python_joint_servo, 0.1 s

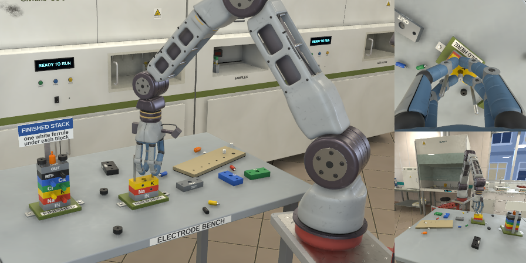R joints 44 30 109 0 41 -103, 660 -367 99, 0 -1 -100, 52 85 0, 0, tips 18 -8 146, 18 4 147, -18 12 147, -18 -12 147. Torso joints 398. Base. Camera 900 1036 699, -24 -91 -32, -97 25 3
arm.servo_j([0.775, 0.516, 1.907, -0.003, 0.710, -1.795])
arm.gripper.move(0.000)
arm.move_thumb(0.018, -0.008, 0.146)
arm.move_index(0.018, 0.004, 0.147)
arm.move_middle(-0.018, 0.012, 0.147)
arm.move_ring(-0.018, -0.012, 0.147)
torso.move(0.398)
base.move(0.000, 0.000, 0.000)

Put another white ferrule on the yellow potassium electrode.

arm.servo_j([0.775, 0.525, 1.910, -0.003, 0.698, -1.795])
arm.move_thumb(0.018, -0.004, 0.145)
arm.move_index(0.018, 0.000, 0.145)
arm.move_middle(-0.018, 0.007, 0.145)
arm.move_ring(-0.018, -0.007, 0.145)
